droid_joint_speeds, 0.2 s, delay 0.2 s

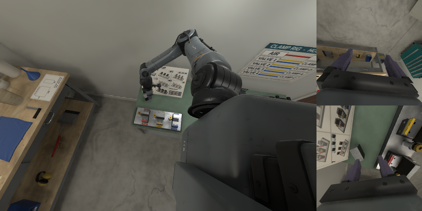R joints 21 72 -57 97 -56 -21 75, 319 -451 177, 0 1 -100, -47 88 1, 52. L joints -20 -6 22 130 21 -84 -38, 337 423 304, 36 22 -91, -14 97 18, 94. Torso joints 740. Base. Head -80 69. Camera 170 -55 997, 6 -36 -93, -98 -17 0

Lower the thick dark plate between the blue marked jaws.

[0.06, -0.43, -0.11, -0.87, 0.25, 0.13, -0.71, 0.45, 0.00, 0.00, 0.00, 0.00, 0.00, 0.00, 0.00, 0.00, 0.001, 0.000, 0.000, 0.00, 0.00, 0.00]
